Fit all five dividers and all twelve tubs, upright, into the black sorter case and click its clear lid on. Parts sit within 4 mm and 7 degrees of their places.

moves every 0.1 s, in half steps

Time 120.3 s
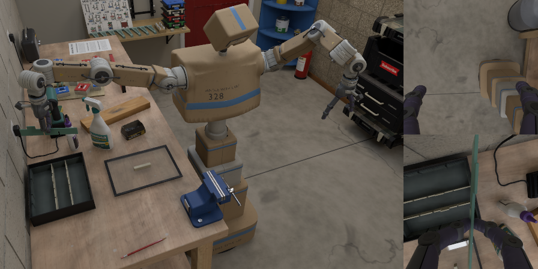C539 R347714514494600507481492598000t500494645i500508646e399665549 L649704545500600500408500461126t500575646i500426647e629638597

R491592461497454501500
R496600482497476501500
R499600496
R502592501
R501572503
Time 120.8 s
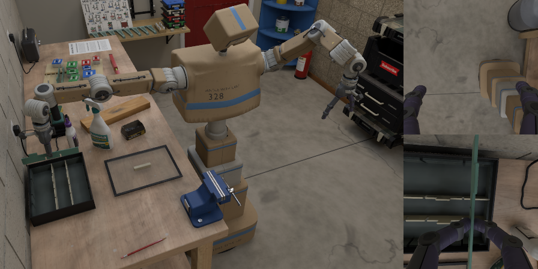C539 R345739508492600506460492591000t500494645i500508646e398680545 L649704546500600500408500461126t500575646i500426647e629638597

R501550503
R502522505
R502506505
hold
hold
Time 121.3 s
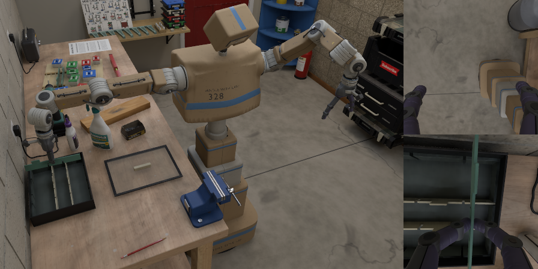C539 R345746508492600505460492591000t500494645i500508646e397683545 L649704545500600500408500461126t500575646i500426647e629638597

R509500493498500499500
R514506484
R513510488498500499500
R507510498
R505508504
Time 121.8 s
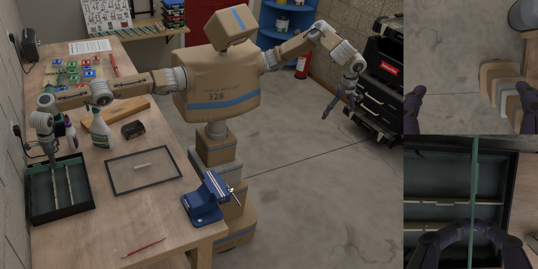C539 R347749505493600504460493591000t500494645i500508646e399682543 L649704545500600500408500461126t500575646i500426647e629638597

R508506507
R506502507501500498500
R502502505502500494500
R501502503502500494500
R501500503502500494500
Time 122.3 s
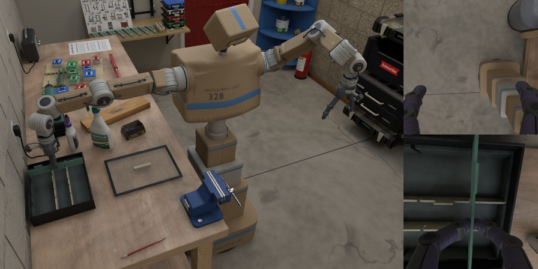C539 R348751505496600505460493591000t500494645i500508646e399683542 L649704545500600500408500461126t500575646i500426647e629638597

hold
hold
hold
R501506504
R501516504
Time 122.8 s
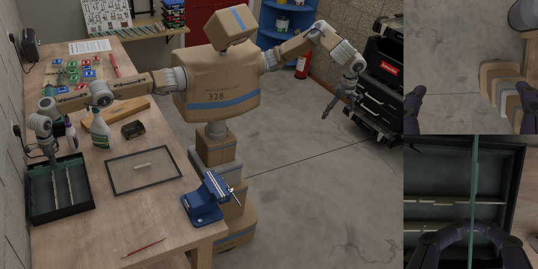C539 R347752505497600506460493591000t500494645i500508646e399684542 L649704545500600500408500461126t500575646i500426647e629638597

R501516504
R503508503
R504502501
R504498501
R504498501
